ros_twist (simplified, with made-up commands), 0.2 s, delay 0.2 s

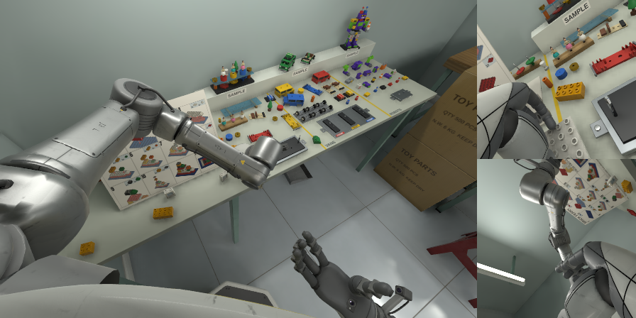R 229 -135 333, 12 28 95, 43 85 -31, 104, tips 9 -10 133, 25 112 135, 7 113 135, -11 113 131. L 584 74 47, 1 -1 -100, -68 -74 0, 29, tips 14 -18 123, 17 -79 124, 7 -47 74, -11 -44 66. Base. Camera 126 13 700, 59 11 -80, 19 -98 0

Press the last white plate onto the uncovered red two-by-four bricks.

right_twist: {linear: {x: 0.000, y: 0.000, z: 0.000}, angular: {x: 0.00, y: 0.00, z: 0.00}}
right_gripper: {position: 0.104}
right_thumb: {thumb_x: 0.000, thumb_y: 0.000, thumb_z: 0.000}
right_index: {index_x: 0.000, index_y: 0.000, index_z: 0.000}
right_middle: {middle_x: 0.000, middle_y: 0.000, middle_z: 0.000}
right_ring: {ring_x: 0.000, ring_y: 0.000, ring_z: 0.000}
left_twist: {linear: {x: 0.022, y: 0.115, z: 0.197}, angular: {x: 0.02, y: 0.03, z: -0.03}}
left_gripper: {position: 0.014}
left_thumb: {thumb_x: 0.000, thumb_y: 0.000, thumb_z: 0.000}
left_index: {index_x: 0.000, index_y: 0.000, index_z: 0.000}
left_middle: {middle_x: 0.000, middle_y: 0.000, middle_z: -0.012}
left_ring: {ring_x: 0.000, ring_y: -0.004, ring_z: -0.012}
cmd_vel: {linear: {x: 0.000, y: 0.000}, angular: {z: 0.00}}
